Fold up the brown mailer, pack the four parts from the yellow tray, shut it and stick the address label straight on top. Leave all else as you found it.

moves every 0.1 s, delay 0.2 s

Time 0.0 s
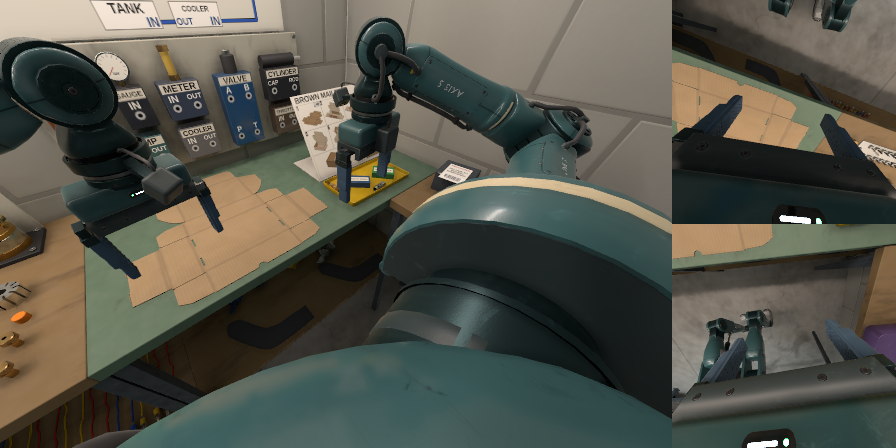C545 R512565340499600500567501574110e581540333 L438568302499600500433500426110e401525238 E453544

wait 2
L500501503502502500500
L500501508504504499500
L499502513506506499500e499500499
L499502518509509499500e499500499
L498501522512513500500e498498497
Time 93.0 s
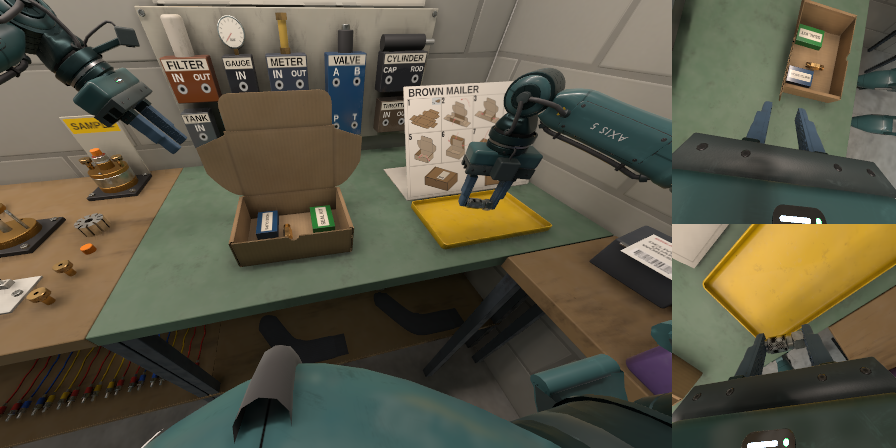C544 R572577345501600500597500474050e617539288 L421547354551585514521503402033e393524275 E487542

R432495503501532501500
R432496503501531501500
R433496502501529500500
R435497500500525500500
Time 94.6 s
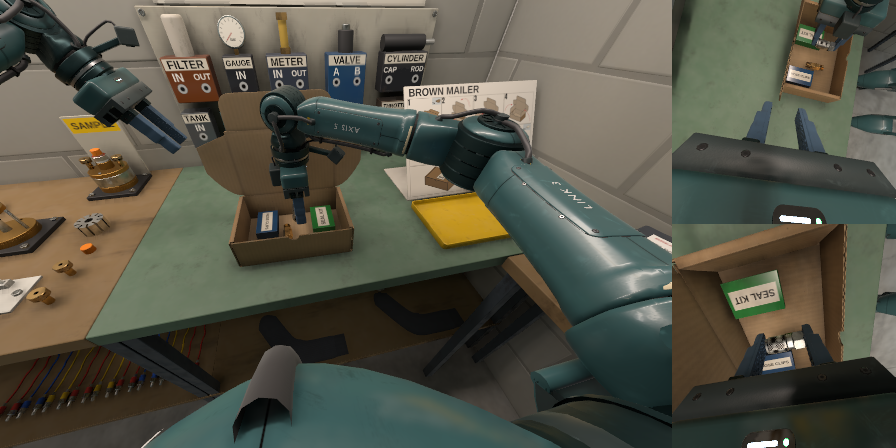C544 R478585343500600500519500402050e549537320 L421547354551585514521503402033e393524275 E487542

R500515500
R501506500
R500501500
hold
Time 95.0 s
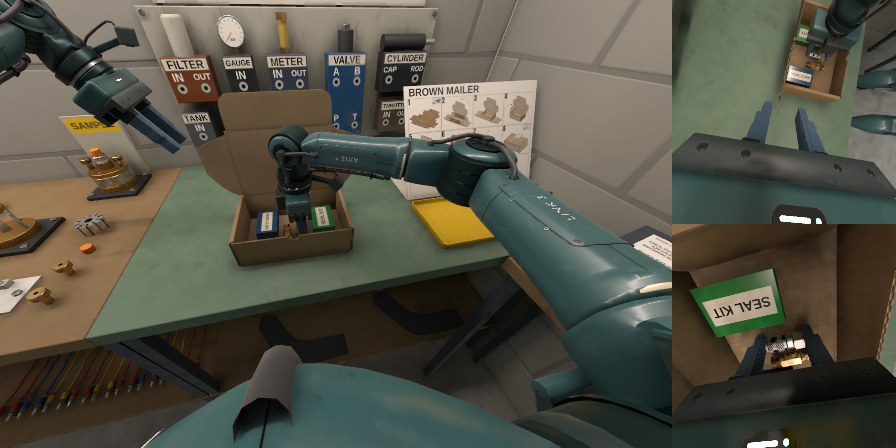C544 R478598343500600500519500402050e549544320 L421547354551585514521503402033e393524275 E487542

hold
R500500500500500500513
R500499500
R500498500
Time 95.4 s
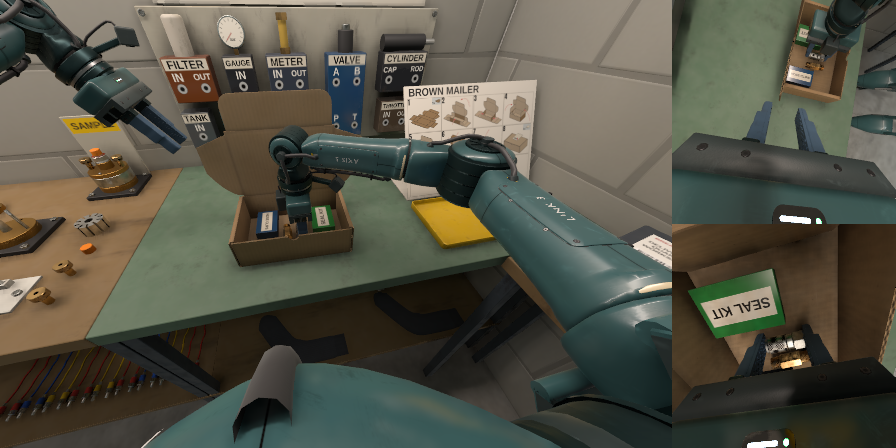C544 R478598343500600500519500402050e550544320 L421547354551585514521503402033e393524275 E487542

R500492500
R500474500
R500456500
R502447501
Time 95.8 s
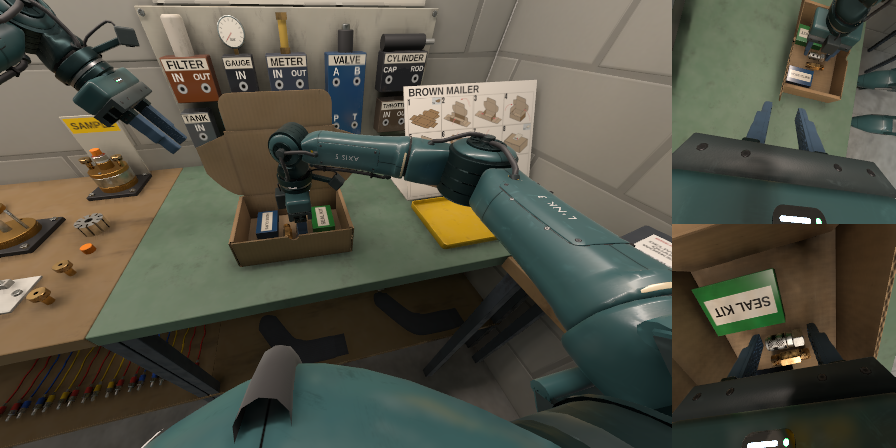C544 R478596343500600500519500402063e550543320 L421547354551585514521503402033e393524275 E487542

R507447502500500501500
R521454507499500506500
R537462512498500512500
R548467515498500514500
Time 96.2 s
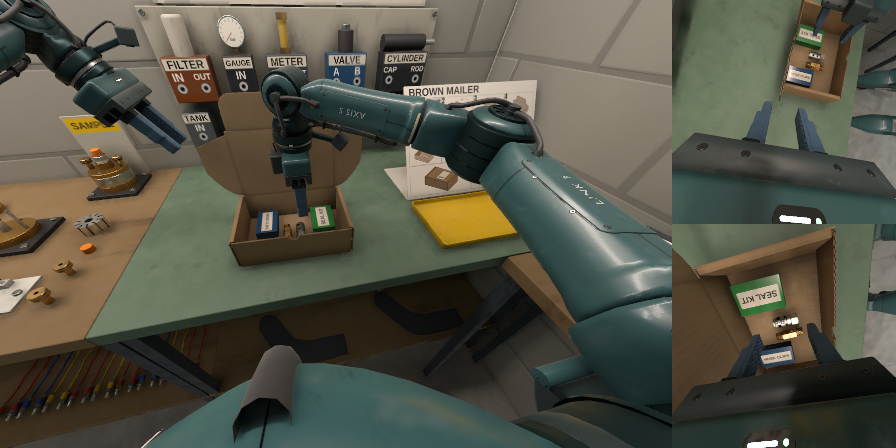C543 R480574344499600500519501402063e550533320 L421547354551585514521503402033e393524275 E487542

R550471515498500515500
R549472515498499515500
R550472517497499515500
R548472520497500515500
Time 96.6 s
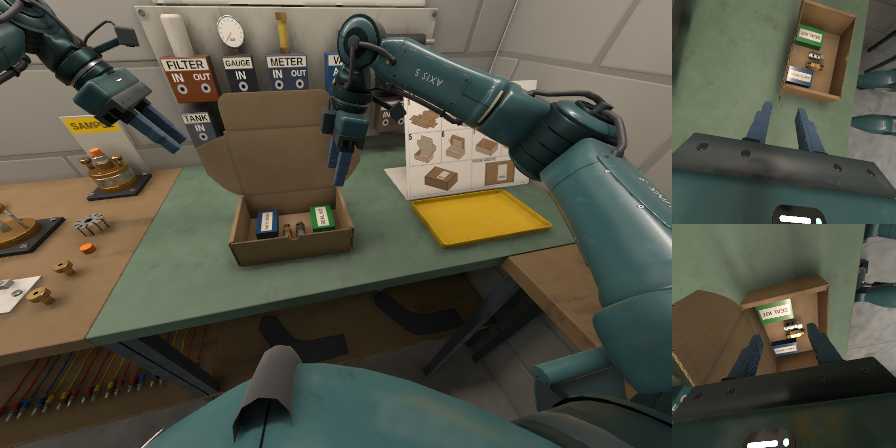C543 R500560350478597497519502402063e572531318 L421547354551585514521503402033e393524275 E487542

R541475525498500515500
R524484534498500514500
R505493541498500512500
R495498537499500508500
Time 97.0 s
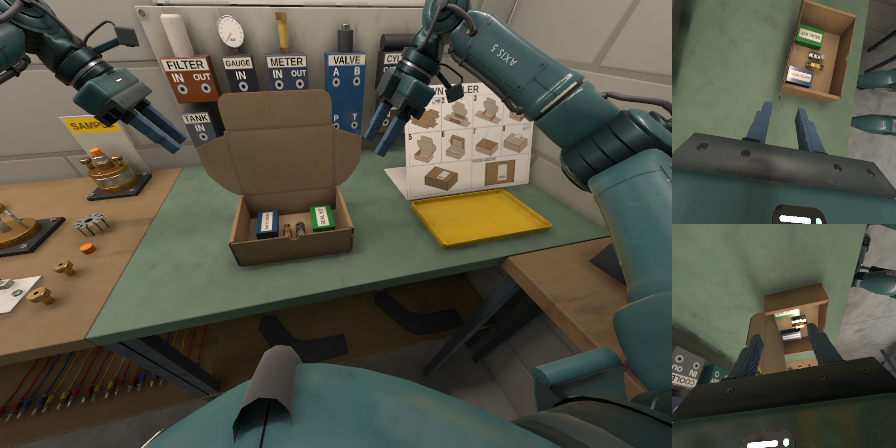C543 R518548360456590494519503402063e587533313 L421547354551585514521503402033e393524275 E487542

R494500526
R496500514
hold
hold
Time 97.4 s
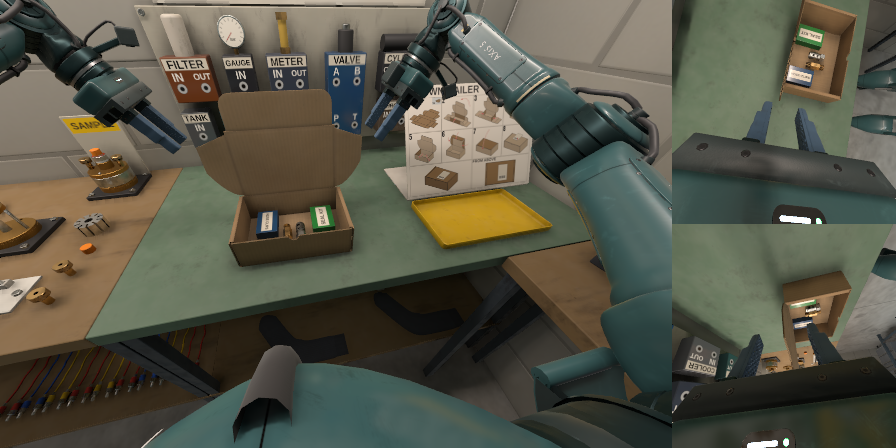C544 R518547374447585492519503402063e578532316 L421547354551585514521503402033e393524275 E487542

hold
R493511498500501500460 L507511506500502500488
R486521496 L514521511500504500500
R484525497500501500500 L516525510
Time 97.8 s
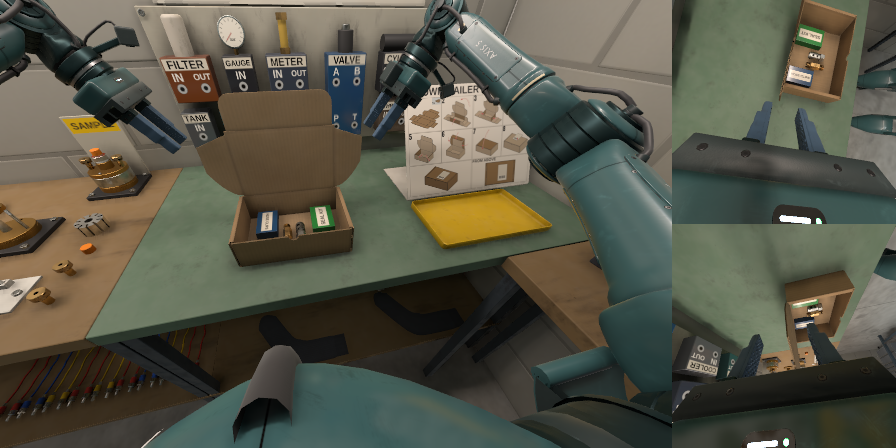C543 R517548374448585493519503402062e577531317 L421548355551585514521503402033e393524275 E487542

R486521498 L513521505
R488517498 L510517501e497505499
R491513499 L507513501
R496508500 L504507501
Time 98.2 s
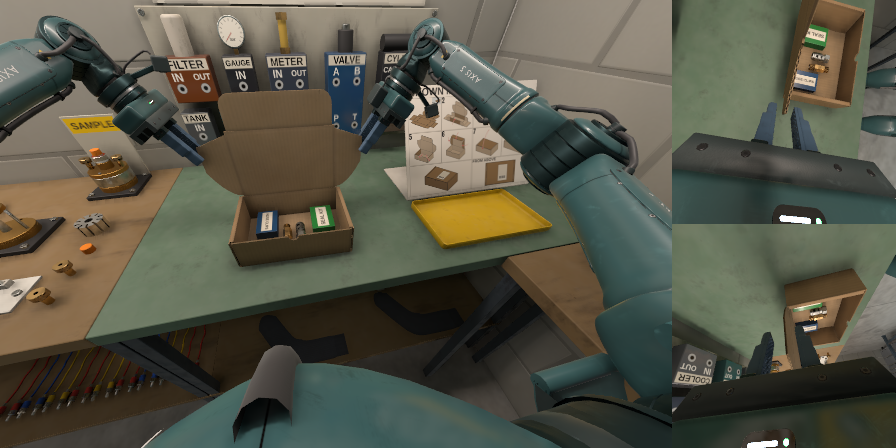C543 R511557373448585494518503402027e578536317 L427557358552585512518503402021e395528279 E487542

hold
hold
hold
hold
hold
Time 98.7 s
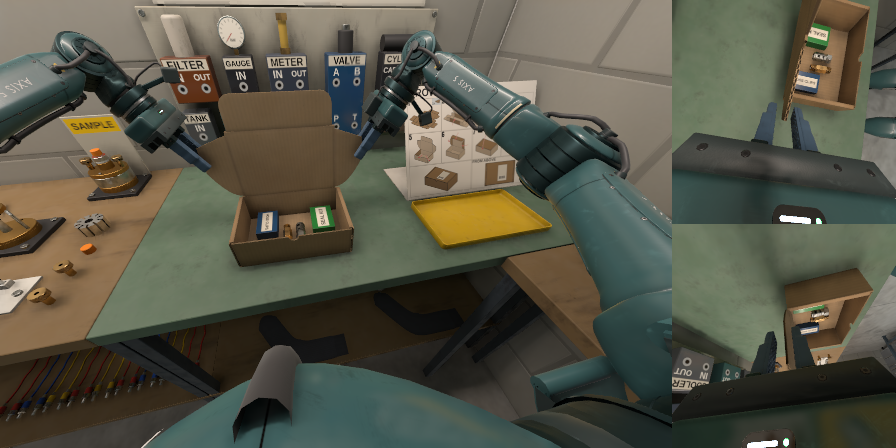C544 R509560373447585494518503402023e577538317 L428560358552585512518503402021e395529278 E487542

L499499500
hold
R501500500 L500499500
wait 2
R499500500500500500478 L501501500500500500478
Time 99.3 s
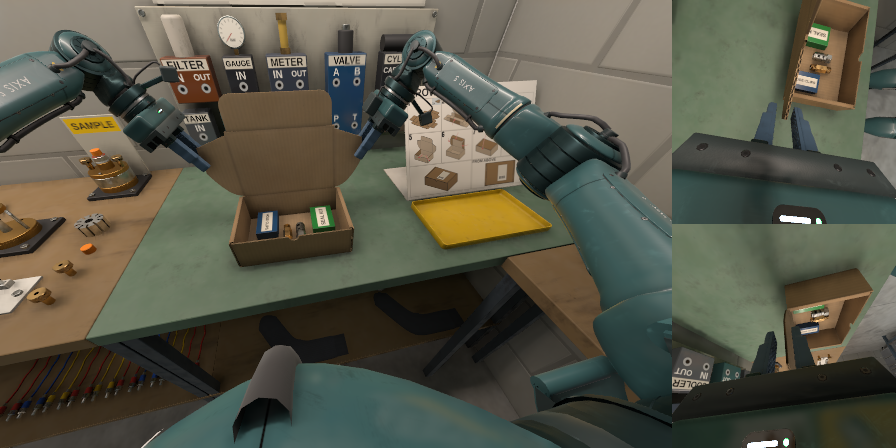C544 R509560373447585494518503402023e578538317 L428560358552585512518503402021e395529278 E487542

R499501500
R499502500 L501502500
hold
R500501499500504500500 L500502499500497500500
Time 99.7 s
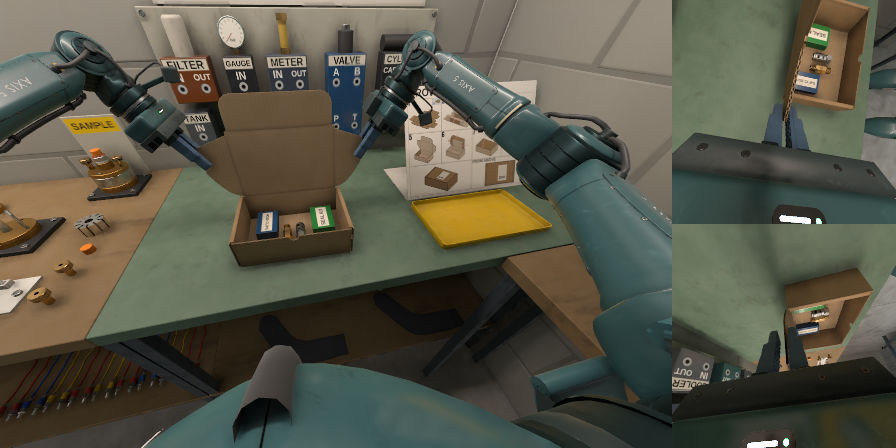C544 R509560373447585494518503402008e577538317 L429560358552585512518503402004e395529278 E487542

R500501497501509500500 L501502497500492500500
R500501493501517501500 L503502493500483500500
R499501490500525501500 L504501490500474499500
R498500487500530501500 L507501487500469499500
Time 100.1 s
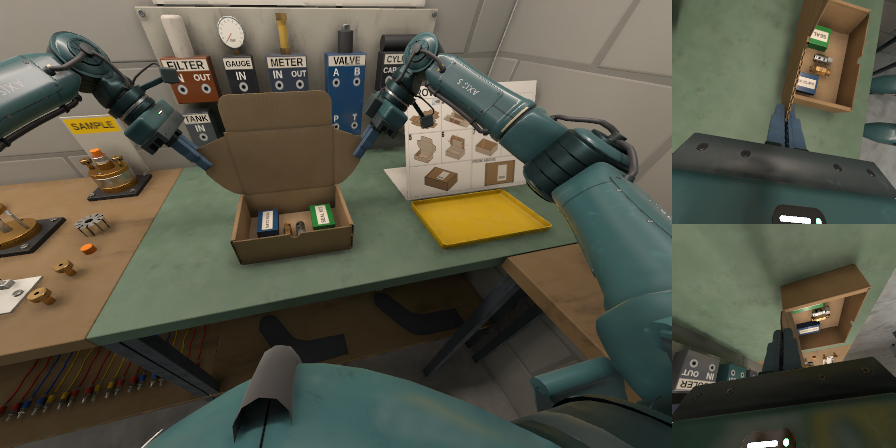C543 R509561372447585498509504400002e580539316 L429560357550585517526504404002e392529277 E487542

R496500486500533501500 L508501487499467499500
R494500487500533501500 L510501488499467499500
R493499488500533501500 L511501490499466499500
R491499488500534501500e502489499 L512501491499466499500e500480492
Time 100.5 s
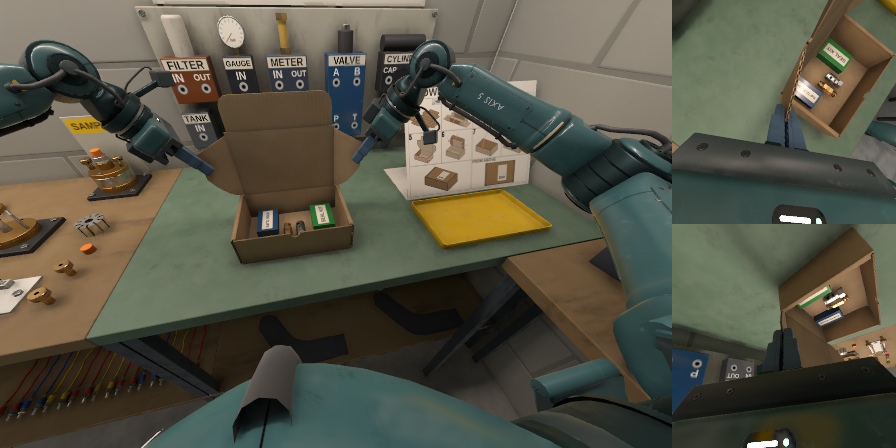C543 R508561366450584522465503406002e591540311 L431560352539584539566504425002e381527265 E487542

R490499489500534501500 L513501492499467499500
R489499491501533501500 L514501494499466499500
R488498492501533501500 L514501496499466499500
R487498494500533501500 L514501498498467499500
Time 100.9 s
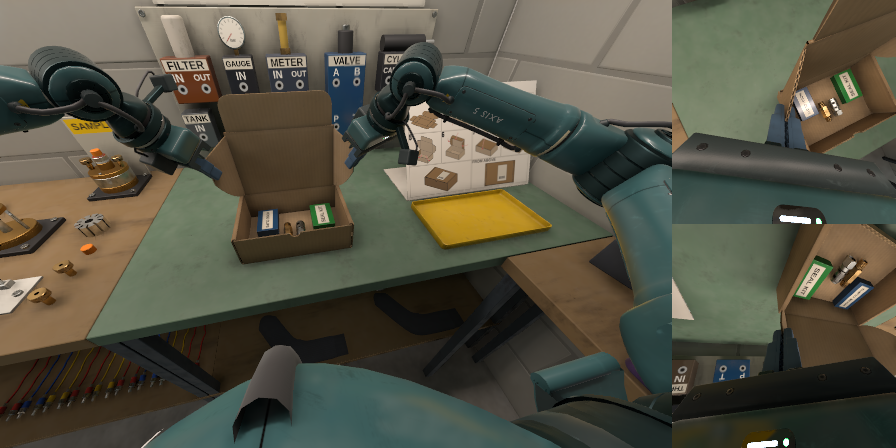C543 R505561361464583543425501434002e593537310 L437561349518583554594503465002e380520260 E487542

R488498495500531501500 L513501499499469499500
R489500495502527501500 L512502498500472499500e526484518
R492502494504523501500 L510505496502477499500e522488514
R497507491511514503500 L506509491509486501500
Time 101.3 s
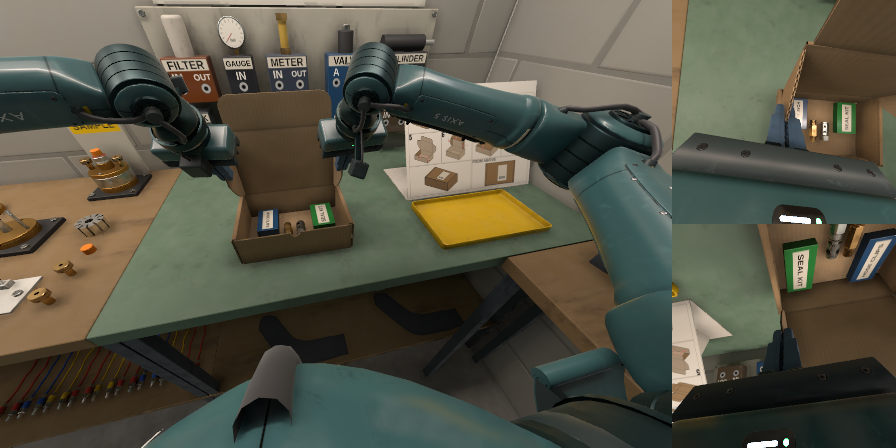C544 R500561358486583554403500475002e581533315 L443560348493582557599500512002e389513267 E487542

R502511487519505503500e508504498 L503514487517495503500
R504514485523500503500 L501517485521499504500
R504515487524498502500 L499519485522501504500
R506516489523494500500 L497518487520505506500
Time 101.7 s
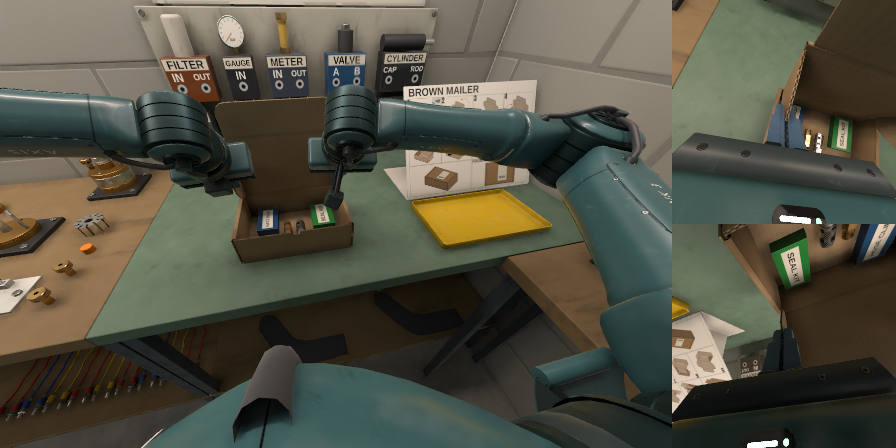C543 R499564353491569572400497491002e578533317 L446563344481568571596498527002e393509269 E487542

R507515491521491498500 L496517489517508508500e491516500
R505509495513494498500 L497511493510506505500e494509499
hold
R500500501 L499502499499500500500
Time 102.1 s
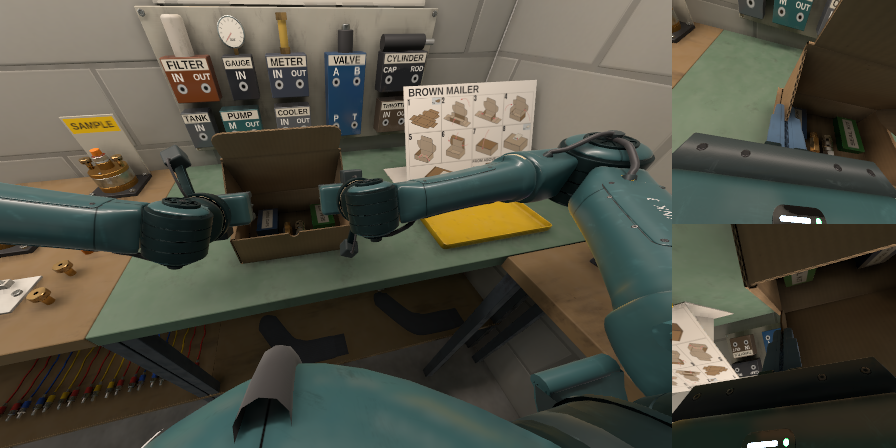C544 R501571349482544588402500480002e584539314 L445570339484542589598501517002e389516269 E487542

hold
hold
L500503497499499499540
L500504495499499499540
L501502493498500499538
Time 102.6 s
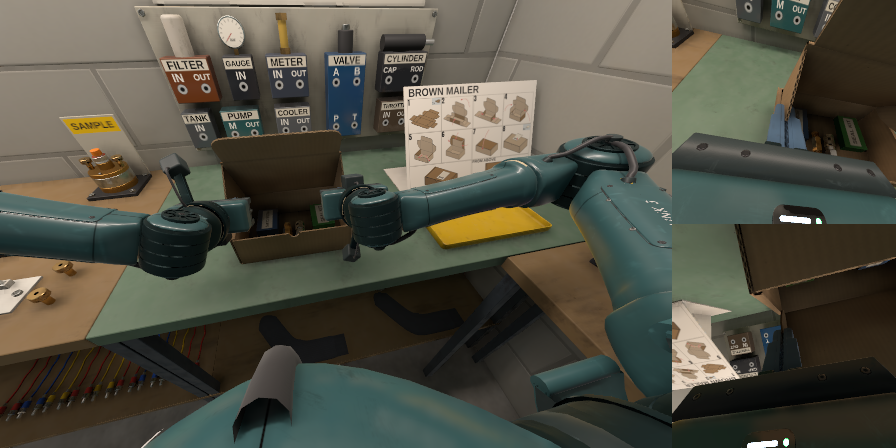C544 R501571348481542589402500479002e585540314 L445570339484541590599501517002e389516269 E487542

L501502491494500499500
L502504486489500499500
L503506482486500498500
L503506481486500498500
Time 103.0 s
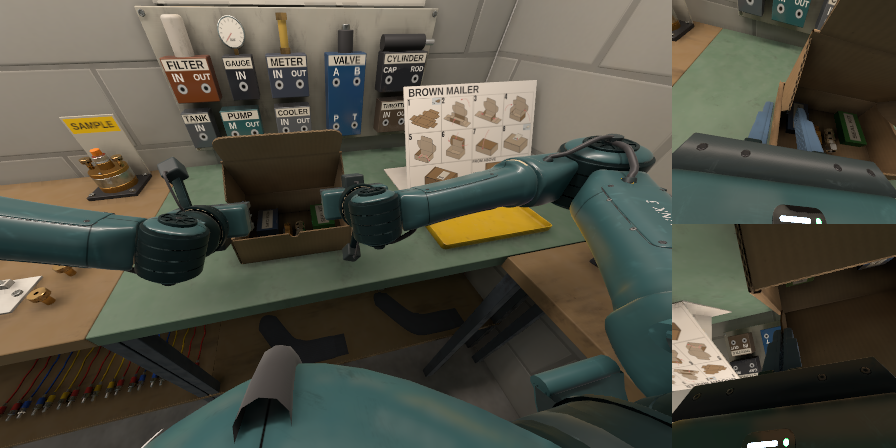C544 R501571349482543588402500480002e585540314 L445572336484545588599501517035e388517268 E487542

L502506483487500498500e500491494
L497504487490500498500
L490500491493501500500
L479484493492508507500
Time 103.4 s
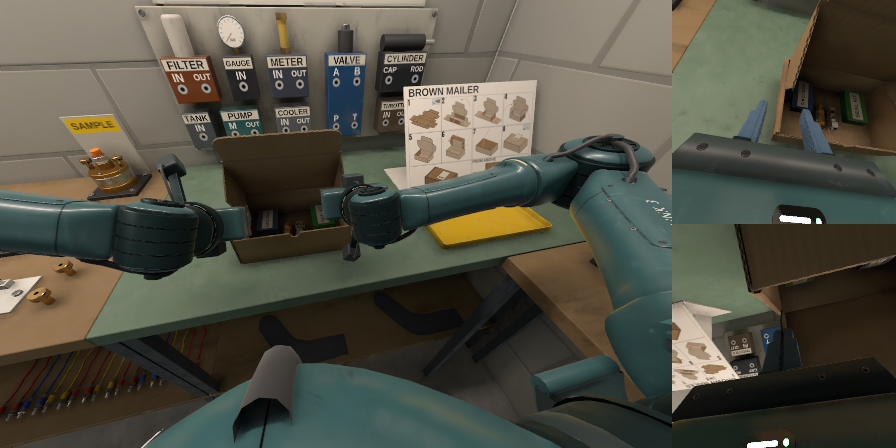C544 R501571349482543588402500480002e585540314 L447574328486562577599501517046e387513266 E487542

L472467493489515514500
L474455495486521517500
L482450498485524518500
L492445504484526518500e506477484
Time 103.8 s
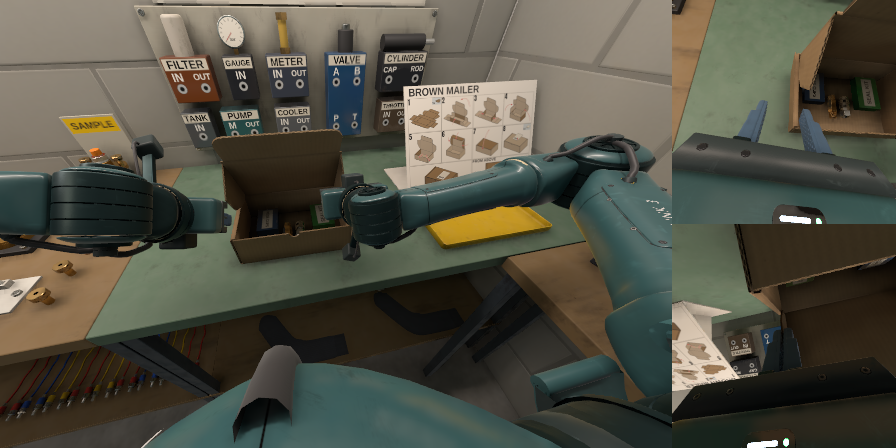C544 R501571349482543588402500480002e585540314 L439568324487571570599512506046e381509254 E487542

L499444507484527518500e515475498
L507445509484528517500e522475510
L515454511484528516500e528478520
L533466517485528514500e539480533
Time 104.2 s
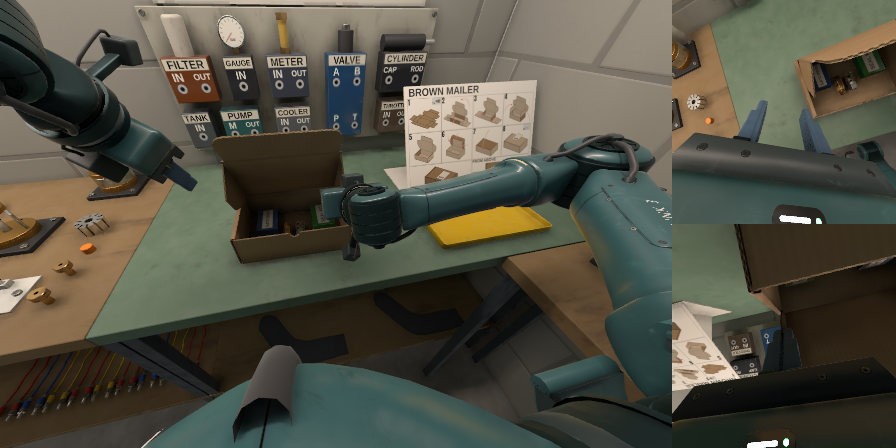C544 R501571349482543588402500480002e585540314 L434545326491582556588533465046e382500246 E487542

L552477523487528511500e550484543
L563486526488527509500e558490546
L563492526489525508500e563497544
L561499525490523507500e564503540
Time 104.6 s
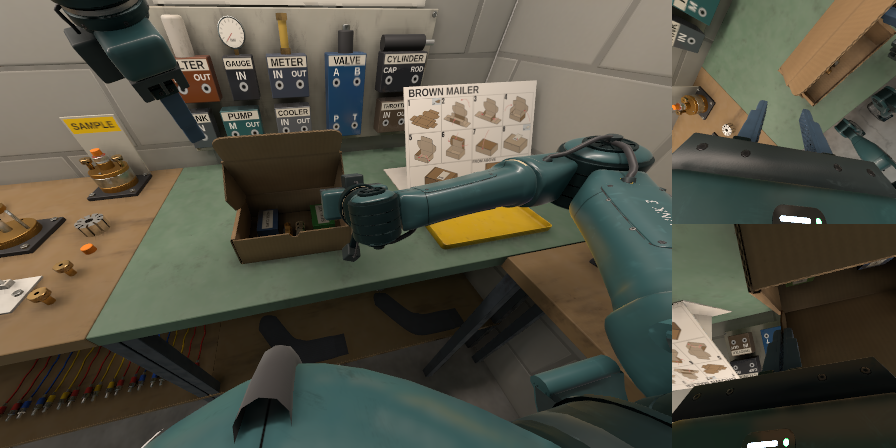C543 R501571349482543588402500480002e585540314 L447529332493591540558536427046e399491259 E487542

L554507523491519505500e559509533
L545516519494514503500
L534522514497509502500
L518515508499505501500
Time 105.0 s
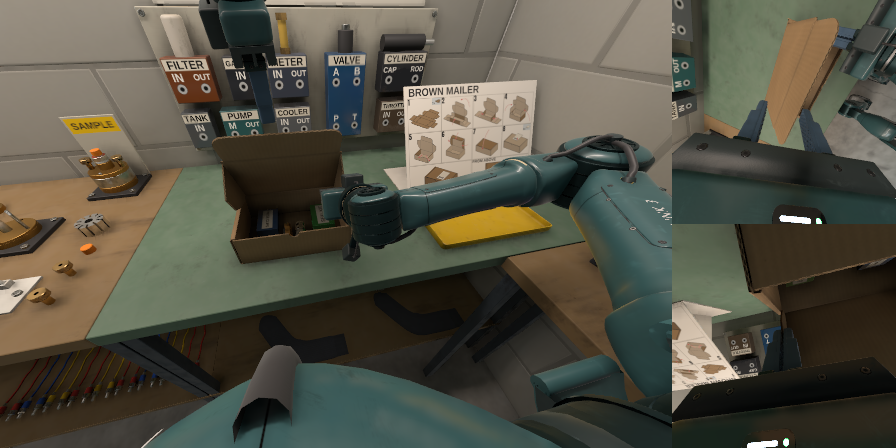C544 R501571349482543588402500480002e585540314 L473528343495596527527527407046e425492276 E487542

L506505503
L502503502
L502503502501499499500
hold
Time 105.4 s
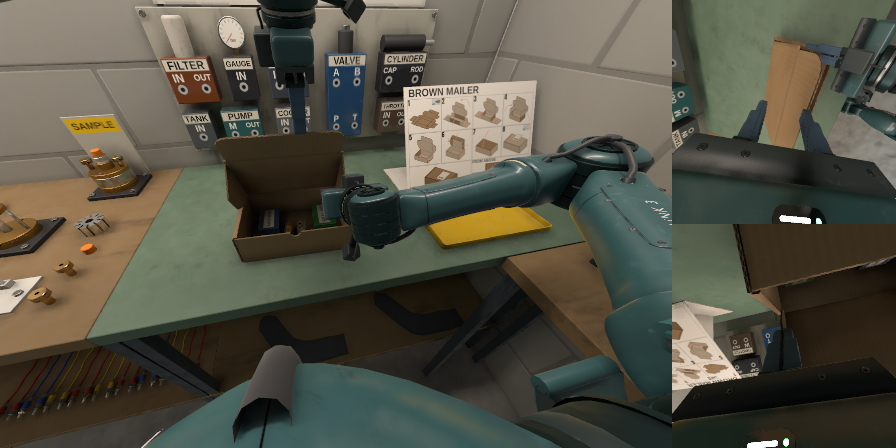C543 R501571349483543589402500481002e585541314 L482533346495597523517524404046e435496281 E487542

L501504503
L501510509500499499500
L501517513499499499500
L502521508498499499500
L503525501498498499500
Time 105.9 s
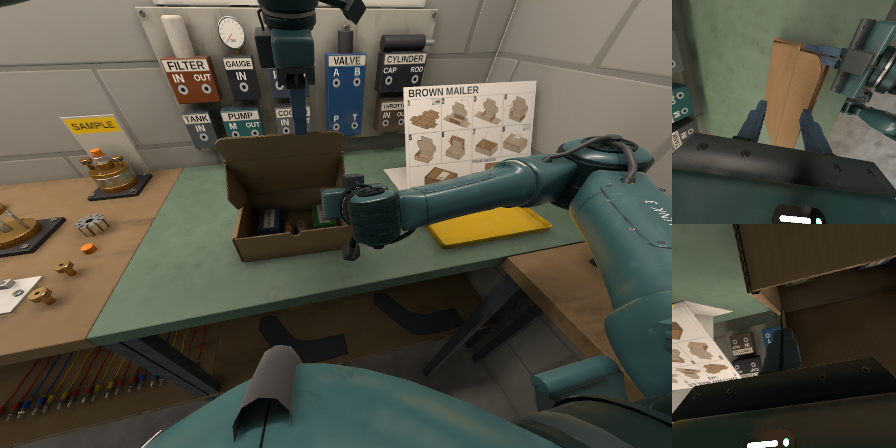C543 R502571349483543589402500481002e585541315 L482534347495597522517523404047e435497282 E487542

L503529499498498499500
L502531500499498499500
L501531504499497499500
L500528503497498499500
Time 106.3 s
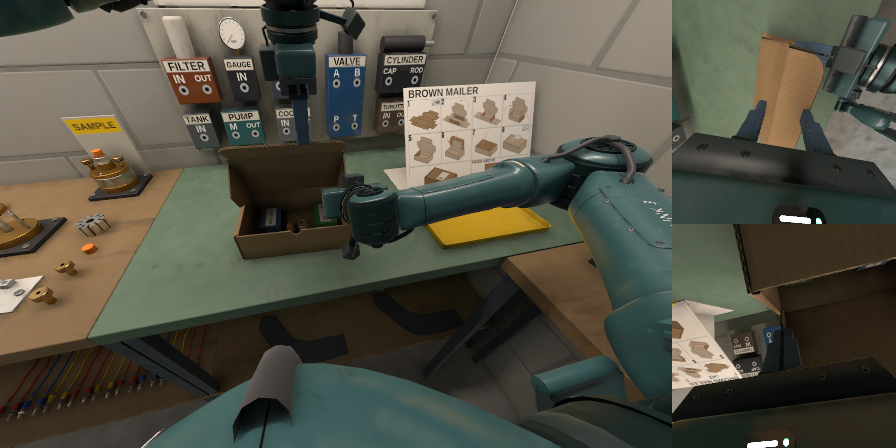C543 R502572351484542589402501482002e585541315 L483539345497599514517515402048e435500284 E487542

L499521503495499499500
L499519506495499499500
L498517508495499499500
L498516508495499499500
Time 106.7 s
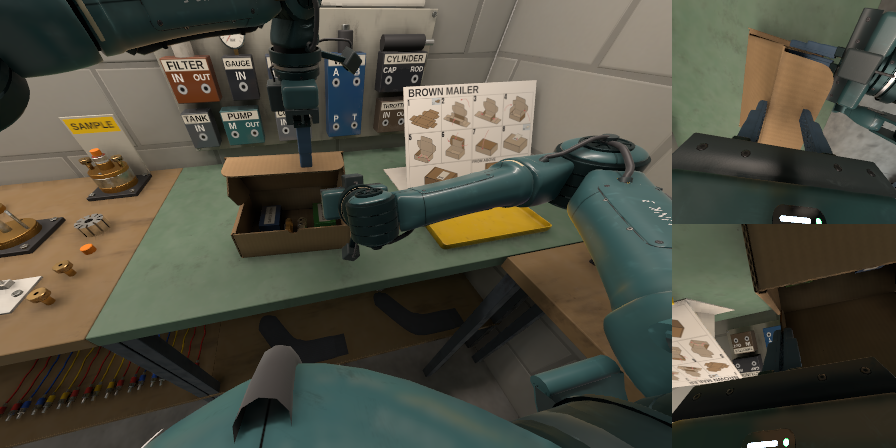C543 R502571349484542589402502482002e584541315 L483549345498600507518507402046e435505286 E487542

L498513506
L498509504
L498507502500499500500
hold
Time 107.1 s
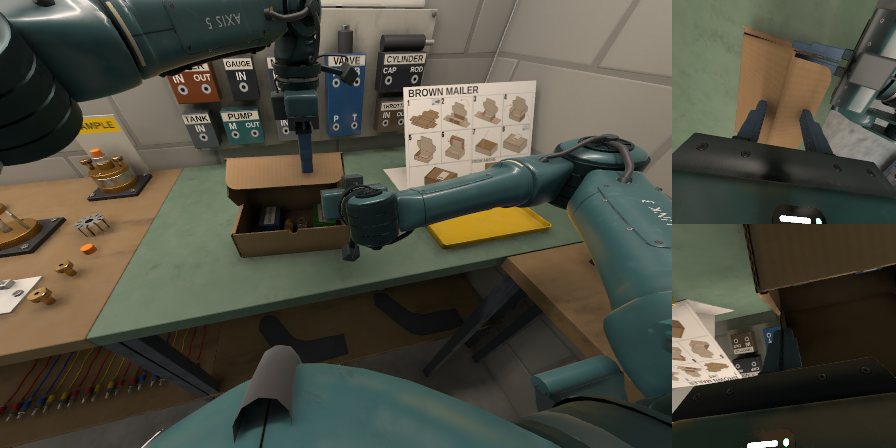C543 R502572349484543589402502482002e584541315 L483553347500600500518500402047e438509289 E487542

hold
R498497501499498501512
R499497504498497501500
R500498501496498500500
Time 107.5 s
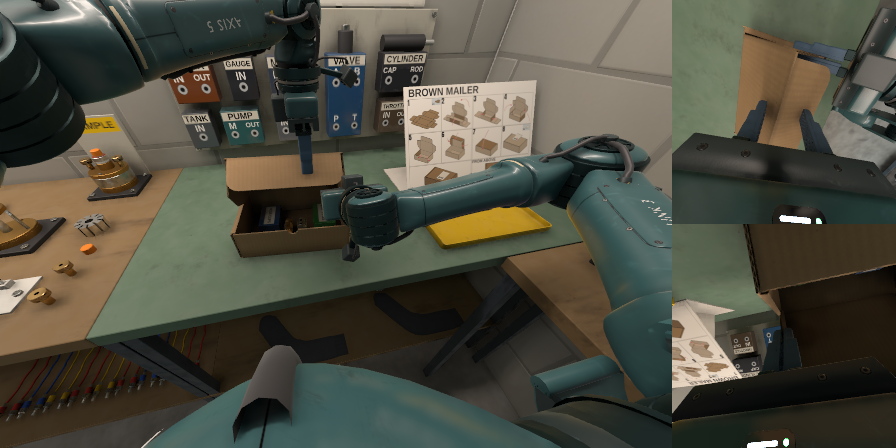C543 R502572349484542589402502482002e584541315 L483554348500600500518500402047e438509289 E487542

R501503494493499499500
R502505487489500498500
R504506482486500497500
R504506481485500497500
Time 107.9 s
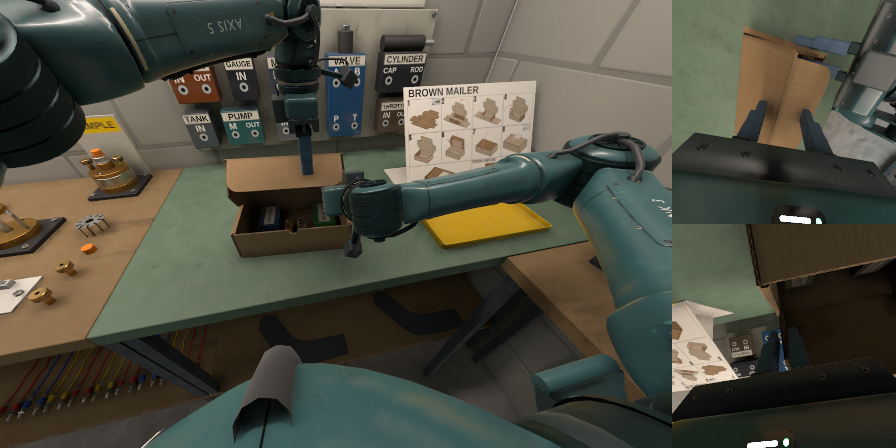C543 R502571349482547586402501479014e585539314 L483554348500600500518500402047e438509289 E487542

R504506484486500498500
R507505490490500498500
R512503497493500500500
R521501510485496506500e539497478
